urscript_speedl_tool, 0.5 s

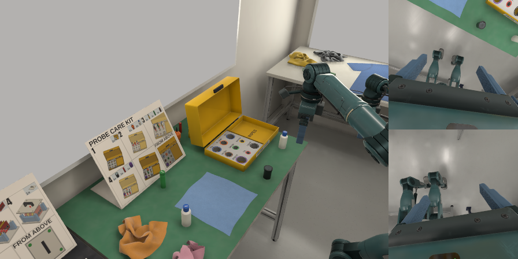R 705 731 1101, 0 100 1, 39 -1 92, 110. L 367 589 872, 0 100 0, 41 0 91, 110. Base. Camera 1753, 0 56 83, 100 0 0

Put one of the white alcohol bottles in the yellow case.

speedl(in_tool([0.000, 0.001, 0.000, 0.00, 0.01, 0.00]), a=5) # right
rq_move(0) # right
speedl(in_tool([0.000, 0.000, 0.000, 0.00, 0.00, 0.00]), a=5) # left
rq_move(0) # left
set_base([0.223, 0.024, -0.126])
